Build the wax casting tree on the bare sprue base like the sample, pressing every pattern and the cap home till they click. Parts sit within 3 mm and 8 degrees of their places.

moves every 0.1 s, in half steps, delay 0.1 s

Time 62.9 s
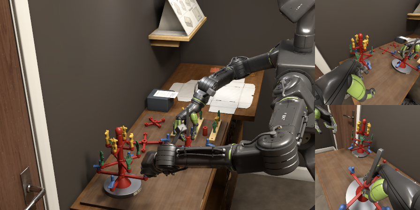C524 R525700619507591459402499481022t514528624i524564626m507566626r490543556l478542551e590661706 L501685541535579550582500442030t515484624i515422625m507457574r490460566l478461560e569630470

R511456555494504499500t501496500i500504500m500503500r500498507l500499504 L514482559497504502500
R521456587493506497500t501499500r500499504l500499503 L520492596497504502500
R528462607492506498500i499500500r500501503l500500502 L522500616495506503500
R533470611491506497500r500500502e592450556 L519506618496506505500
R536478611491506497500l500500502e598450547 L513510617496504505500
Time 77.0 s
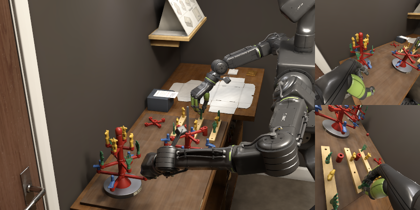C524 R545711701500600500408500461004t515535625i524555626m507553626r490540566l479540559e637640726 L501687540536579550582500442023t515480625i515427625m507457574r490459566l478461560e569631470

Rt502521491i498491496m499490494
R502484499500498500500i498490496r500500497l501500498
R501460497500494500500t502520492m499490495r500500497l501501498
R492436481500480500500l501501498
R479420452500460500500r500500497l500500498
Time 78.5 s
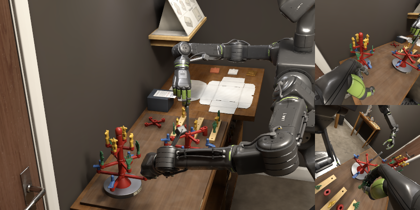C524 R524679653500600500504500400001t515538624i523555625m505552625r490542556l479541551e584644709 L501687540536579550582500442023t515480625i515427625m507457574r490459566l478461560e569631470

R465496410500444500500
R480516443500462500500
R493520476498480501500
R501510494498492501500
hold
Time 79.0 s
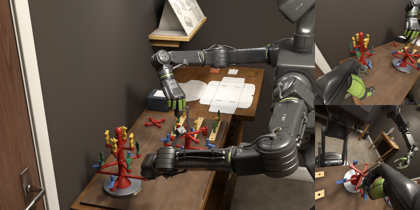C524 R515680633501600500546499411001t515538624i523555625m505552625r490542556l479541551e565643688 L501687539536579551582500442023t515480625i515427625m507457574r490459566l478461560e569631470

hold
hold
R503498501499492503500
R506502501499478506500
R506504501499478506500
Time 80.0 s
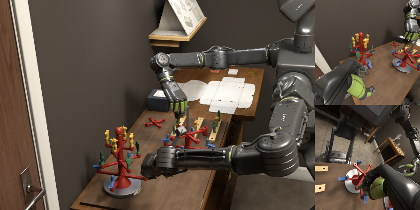C524 R516682633498600499558501419001t515538624i523555625m505552625r490542556l479541551e564643686 L501687539536579550582500442023t515480625i515427625m507457574r490459566l478461560e569631470

R503508501
R503510501
R502510503t501520492i498490496m500489494
R504508502
R503510501
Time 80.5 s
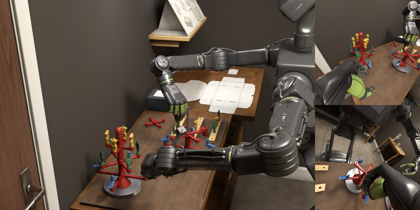C524 R516685633498600499558500419001t515537624i523555625m506552625r490542556l479541551e564645685 L501687539536579550582500442023t515480625i515427625m507457574r490459566l478461560e569631470

R503514501m499490495
R503516501
R504518502
R504524502
R503528501
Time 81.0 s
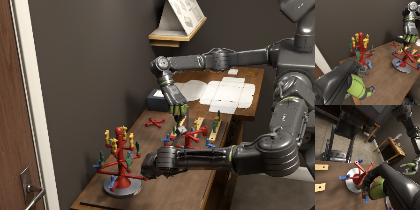C524 R516686633497600499558501419001t515537624i523554624m507551625r490542556l479541551e564645685 L501687539536579550582500442023t515480625i515427625m507457574r490459566l478461560e569631470

R501498502500500500500
R503498501
hold
hold
hold
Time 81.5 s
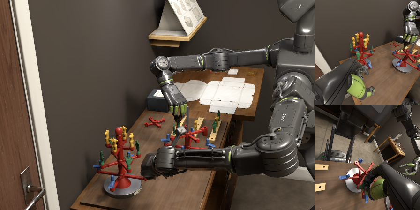C524 R516685633497600499558501419001t515536624i523554624m508551625r490542556l479541551e564645685 L500687540536579550582500442023t515480625i515427625m507457574r490459566l478461560e569631470

R503502501
Rt502519493i499492497m498492496
R504502499502500499500t501509497i499496499m499496498
R504500499t500499500i500501500m500501500
Rt500498500i500503500m501503500
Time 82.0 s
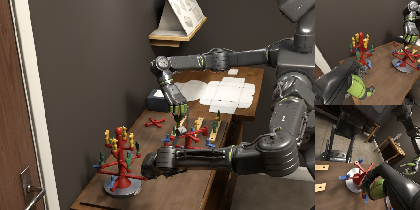C524 R516685633498600499558501419002t516535624i523554625m507551625r490542556l479541551e564645685 L501687539536579550582500442023t515480625i515427625m507457574r490459566l478461560e569631470

R503498501t500496500i500505500m501505500
Rt500491500i500511500m501515500r500498502l500499502
R504494502t500490500m499513501r500498506l500498505
R509484506t500496500m499508500l500499504
R517470515i500502501m499502500
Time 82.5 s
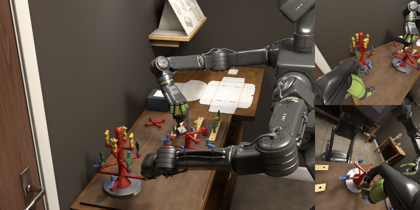C524 R516685633498600500558501419025t515525624i523565625m508566625r490540560l478540554e564645685 L501687539536579550582500442023t515480625i515427625m507457574r490459566l478461560e569631470

R544474535499500498500t500502500m499500500r500500502l500500502
R575490560499498498500r500500502
R594510573r500500502e572516584
R598522575501496497500r500500502l501500502e582514580
R598532575501496497500r500500502
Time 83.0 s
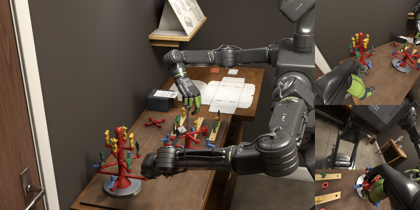C524 R533683647498600500559501419024t515527624i523566626m506566625r490540564l478540557e575647700 L501687540536579550582500442023t515480625i515427625m507457574r490459566l478461560e569631470

R593540572r500500502
R587550569501496497500l500500501
R580562564l500499501
R561564546
R530558523
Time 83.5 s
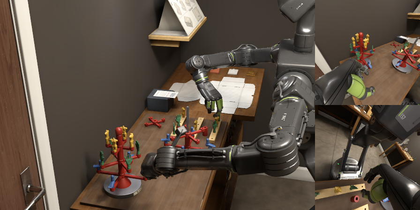C524 R557697665500600500561500421024t515527624i523566626m506566625r490540566l479539559e601651717 L501687539536579551582500442023t515480625i515427625m507457574r490459566l478461560e569631470

R511540509
hold
hold
R503498501500498500500
R503498501
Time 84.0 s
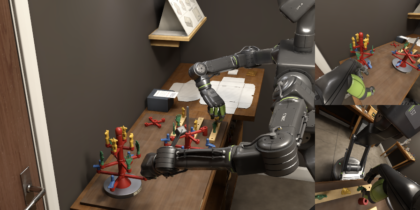C524 R559704667500600500562500421024t515527624i523566626m506566625r490540566l479539560e605653718 L501687539536579550582500442023t515480625i515427625m507457574r490459566l478461560e569631470

Rt500502500i500497500m500498500
R500510500t500505500i500494500m500495500
R500528500498502501500
R500532500t499504500i500494500m500495500e501508497
R501526502t499504500i500494500m500495500e499502498
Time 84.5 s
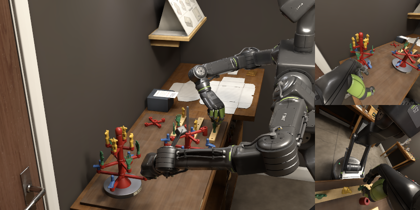C524 R559708667500600499561499421015t516531624i523560626m506562625r490540566l479539560e605655717 L501687539536579550582500442023t515480625i515427625m507457574r490459566l478461560e569631470

R503512501t500504500i500494500m500495500
Rt500504500i500494500m500495500
R503500501t500504500i500495499m500495500
Rt500504500m500495500
Rt500503499i500497499m500499499
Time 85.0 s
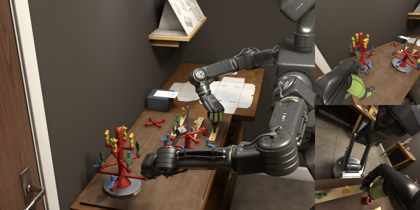C524 R559711667500600499561500421003t515535625i524552626m506554626r490540566l479539560e605655717 L501687539536579550582500442023t515480625i515427625m507457574r490459566l478461560e569631470

Rt501511496i499494498m500497497r500500498l500501498
Rt502519493i498491497m499493496r500500497l501500497
Rt503521491i497489495m499491495r500500497l501501497
Rt503520492m499490495r500500497l501501497
Rt503520492i497489495r500500497
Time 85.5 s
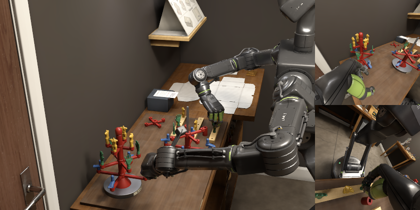C524 R559711667500600499561500421000t515538624i524551625m506554625r490540563l479540556e605655717 L501687540536579550582500442023t515480625i515427625m507457574r490459566l478461560e569631470

Rr500500497l500500498
R503480501i496489496r500500497l500500498
R503456501
R497430492r500501497l500501498
R491410477500502500500
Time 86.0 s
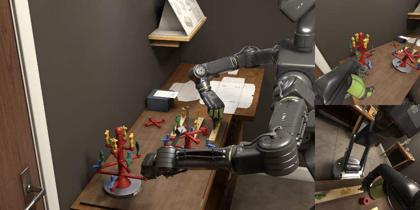C524 R559704666500600499561500421000t515538624i524552626m506554625r490540559l479540553e605654718 L501687540536579550582500442023t515480625i515427625m507457574r490459566l478461560e569631470

R482414449500506500500
R472428424500508500500r499501499l500501499
R465444407500508500500e423490463
R462454400500508500500
R463462397500508500500i497488495r500501499
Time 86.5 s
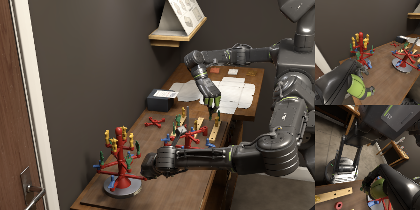C524 R551685648500600500557500418000t515538624i523552626m506554625r490542557l478542551e592649713 L501687539536579550582500442023t515480625i515427625m507457574r490459566l478461560e569631470

R464468396500508500500
R463474394498508501500
R462480395498508501500e432488430
R463486397498508501500
R462492400499508503500
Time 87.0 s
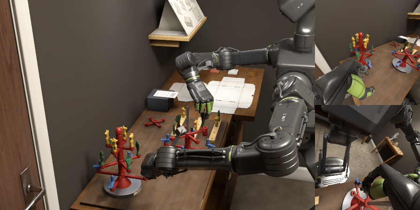C524 R540678618501600500551500414000t515538624i524551626m506554625r490542556l478542551e571647695 L501687539536579550582500442023t515480625i515427625m507457574r490459566l478461560e569631470

R473506422498506501500
R485520454498504501500
R495520482
R501508497
hold
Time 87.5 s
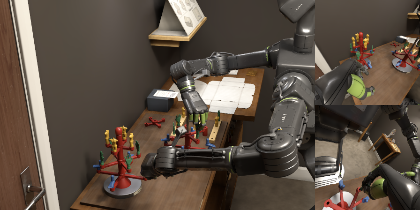C524 R534681603500600500547500412000t515538624i524551626m506554625r490542556l478542551e562648681 L501687539536579550582500442023t515480625i515427625m507457574r490459566l478461560e569631470

hold
R501498502500500500500
R499498503497504492500
R495500506491508484500
R495502506491506487500
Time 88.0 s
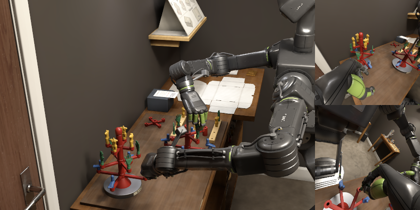C524 R534681603504600498545496411000t515538624i524551626m506554625r490542556l478542551e563649681 L501687539536579550582500442023t515480625i515427625m507457574r490459566l478461560e569631470

R499504503495502493500
R504506502
R504508502
R503508501
R503508501
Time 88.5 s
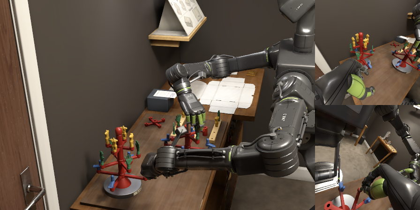C524 R533683603509599495543491410000t515538624i524551626m506554625r490542556l478542551e563651680 L501687539536579550582500442023t515480625i515427625m507457574r490459566l478461560e569631470

R501508502
R502510503
R504510502
R502508503
R502512503
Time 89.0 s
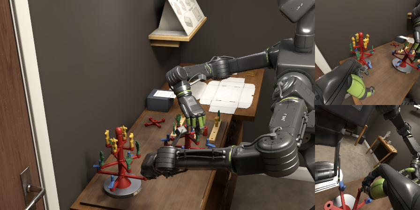C524 R533685603509599495543491410000t515538624i524552626m506554625r490542556l478542551e564653680 L501687539536579550582500442023t515480625i515427625m507457574r490459566l478461560e569631470

R502514503
R501516504
R501520504
R501522504
R501528504
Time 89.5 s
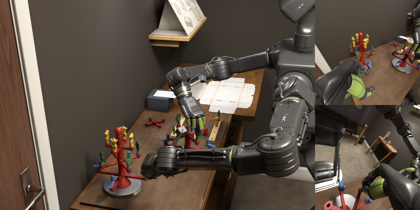C524 R534686603509599494543491410000t515539623i524552626m506554625r490542556l478542551e564653680 L501687539536579550582500442023t515480625i515427625m507457574r490459566l478461560e569631470

R501500502500500500500
R501500504
hold
R502504503
hold
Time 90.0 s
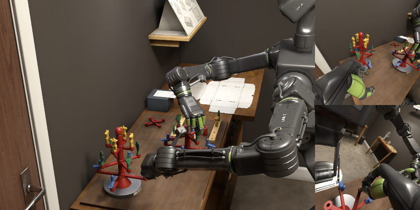C524 R533686603509599494544491410000t515539623i524552626m506555625r490542556l478542551e564653680 L501687539536579550582500442023t515480625i515427625m507457574r490459566l478461560e569631470

hold
R501504504502502499500t502517493i497489495m499491496
R501502504t501508497i499495498m500496498
Rt500499500i500501500m500501500
R502500503t500497500i500502500m500502500
Rt500495500i500504500m500504500
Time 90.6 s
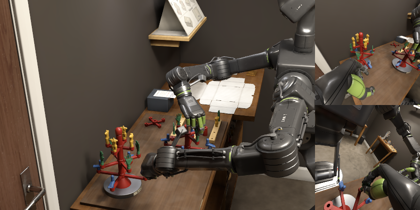C524 R533685603509599494543491410002t515538623i524553626m507556625r490542556l478542551e564653680 L501687539536579550582500442023t515480625i515427625m507457574r490459566l478461560e569631470

R502494503t500488500i500513499m500511500r500498502l500499501
R504476502t500491501i499515499m500511500r500498506l501498505
R506456505501498502500t500495501i499509499m500506500l500499503
R516450533501492502500i500502500m500501500l501498504
R525454565501486502500r500500502l501498503
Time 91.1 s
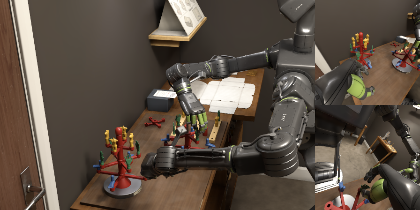C524 R533681604509599495543492410026t515527624i523568625m506567625r490540561l478540555e563651681 L501687540536579550582500442023t515480625i515427625m507457574r490459566l478461560e569631470

R536474591501482502500r500500502
R542496607501480502500i500499500r500500502l500500502e542492568
R544510613501480502500r500500502
R543514611502478503500r500500502
R543518609502478503500l500500501
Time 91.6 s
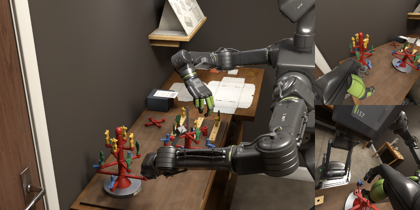C524 R542676628507600497557494418024t515527624i524567625m506567625r490540564l479539558e573648697 L501687540536579550582500442023t515480625i515427625m507457574r490459566l478461560e569631470

R543522609501478502500r500500501e560496556
R543524611501476502500e561476557
R543526609501476502500e562464554
R543528609502478503500e563472546
R542530607502478503500e563478539
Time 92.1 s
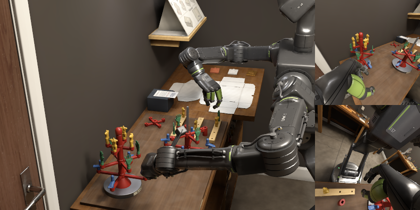C524 R554682659504600499574496433024t515527624i524566625m506567625r490540566l478539559e591644714 L501687539536579551582500442023t515480625i515427625m507457574r490459566l478461560e569631470

R542534607501478502500e563476534
R540540604501478502500e557486526
R537550596501480504500e554500519
R535556585499482503500e545506513
R523556557501486502500
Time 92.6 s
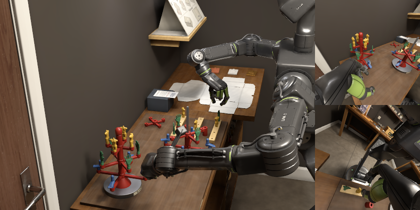C524 R564694687501600500586499449024t515527624i524566625m506567625r490540566l478539559e608641723 L501687540536579550582500442023t515480625i515427625m507457574r490459566l478461560e569631470

R511550524501492502500
R505528507
hold
R502498499
hold
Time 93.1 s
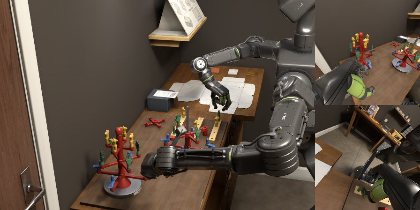C524 R567704695500600500589500455024t515527624i524566625m506567625r490540566l478539559e612643723 L501687540536579550582500442023t515480625i515427625m507457574r490459566l478461560e569631470

R502502499t500505500i500495500m500496500
R499518498
R498532497t500505500i500495500m500496500
R498530497t500505500i500495500m500496500
R501520497498500501500t500505500i500495500m500496500
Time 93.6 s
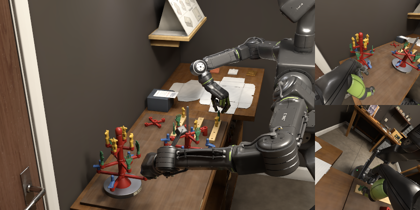C524 R567708695500600500589500454015t515532625i524562625m506563625r490540566l478539559e611644723 L501687540536579550582500442023t515480625i515427625m507457574r490459566l478461560e569631470

R503510501t500505500i500494500m500495500
Rt500505500i500494500m500495500
Rt500505500i500494500m500495500
Rt500500499i500499499m500495500
Rt501509497i499496498m500498499
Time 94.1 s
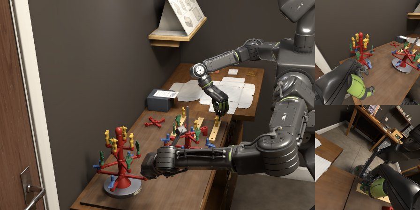C524 R567711695500600499589500454003t515537625i524554626m506556625r490540566l478539559e611646722 L501687540536579550582500442023t515480625i515427625m507457574r490459566l478461560e569631470

Rt502518494i498493497m499495497r500500497l501501498
Rt503524490i497489496m499493495
Rt502521491m499491495r500500497l501501497
Rt502521491i497487495m499490495r500500497
Rl500500498
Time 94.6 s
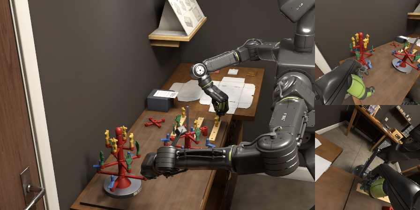C524 R567711695500600499589500454000t515540624i524554626m506556625r490540563l479540557e611646722 L501687540536579550582500442023t515480625i515427625m507457574r490459566l478461560e569631470

R502494499m500490495r500500497l500500498
R499472498500504500500
R489450498500512500500r500501497l500501498
R455438492500528500500
R421434484500542500500r500501498l500501498
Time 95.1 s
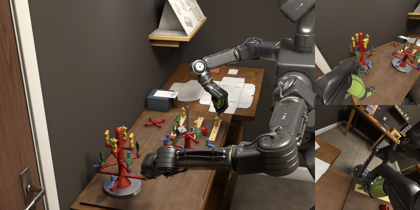C524 R566705694500600499587500451000t515540624i525553626m507556625r490540559l479540554e611644723 L501687540536579550582500442023t515480625i515427625m507457574r490459566l478461560e569631470

R401442476500550500500e435488479
R392454470500554500500e430488473
R393460465500556500500t503521491r499501499l500501499e432492469
R394464456501560502500e436494467
R399466446501564502500e444492468
